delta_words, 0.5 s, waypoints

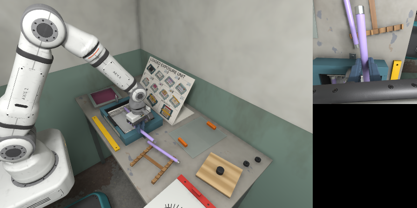R -86 622 603, 1 100 0, -71 1 -70, 15. Base. Camera 735, -1 61 79, 100 1 0

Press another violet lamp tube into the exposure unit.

R left 110 up 34 away 173 cw 7 close 15 B500500500
